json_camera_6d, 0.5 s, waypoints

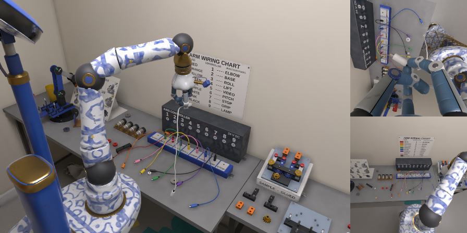R 36 -45 1090, 4 79 61, -80 39 -45, 14, tips 0 28 101, 8 1 142, -9 1 143. Base. Camera 1841, 1 -85 -53
{"arm": {"position": [0.036, -0.045, 1.090], "rotation": [0.594, 0.474, -0.650, -0.804, 0.392, -0.448], "gripper": 0.014, "thumb": [0.000, 0.028, 0.101], "index": [0.008, 0.001, 0.142], "middle": [-0.009, 0.001, 0.143]}, "base": [0.000, 0.000, 0.000]}

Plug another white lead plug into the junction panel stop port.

{"arm": {"position": [0.041, -0.041, 1.090], "rotation": [0.659, 0.420, -0.625, -0.747, 0.467, -0.473], "gripper": 0.000, "thumb": [0.000, 0.028, 0.102], "index": [-0.005, 0.001, 0.136], "middle": [0.004, 0.000, 0.136]}, "base": [0.000, 0.000, 0.000]}
